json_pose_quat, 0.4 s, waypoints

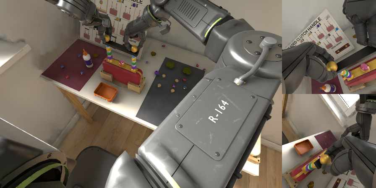R 532 -37 260, 0 0 -100, -34 94 0, 16, tips 12 26 104, 20 56 105, 5 52 105, -9 34 48, -18 34 44. L 529 85 261, -1 -1 -100, -99 -14 1, 17, tips 12 -24 104, 20 -53 105, 6 -52 104, -8 -35 48, -18 -35 43. Base. Camera 149 -220 644, 47 17 -87, 41 -91 4
{"right": {"position": [0.532, -0.037, 0.260], "rotation": [0.001, -0.175, 0.985, 0.000], "gripper": 0.016, "thumb": [0.012, 0.026, 0.104], "index": [0.020, 0.056, 0.105], "middle": [0.005, 0.052, 0.105], "ring": [-0.009, 0.034, 0.048], "little": [-0.018, 0.034, 0.044]}, "left": {"position": [0.529, 0.085, 0.261], "rotation": [0.008, 0.754, -0.657, 0.001], "gripper": 0.017, "thumb": [0.012, -0.024, 0.104], "index": [0.020, -0.053, 0.105], "middle": [0.006, -0.052, 0.104], "ring": [-0.008, -0.035, 0.048], "little": [-0.018, -0.035, 0.043]}, "base": [0.000, 0.000, 0.000]}

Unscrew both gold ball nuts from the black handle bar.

{"right": {"position": [0.530, -0.037, 0.262], "rotation": [0.001, -0.204, 0.979, -0.001], "gripper": 0.001, "thumb": [0.013, 0.034, 0.101], "index": [0.019, 0.048, 0.103], "middle": [0.005, 0.047, 0.103], "ring": [-0.008, 0.035, 0.048], "little": [-0.018, 0.035, 0.043]}, "left": {"rotation": [0.003, 0.775, -0.631, -0.001], "gripper": 0.002, "thumb": [0.015, -0.038, 0.100], "index": [0.019, -0.046, 0.103], "middle": [0.005, -0.049, 0.103], "ring": [-0.009, -0.036, 0.047], "little": [-0.018, -0.034, 0.044]}}
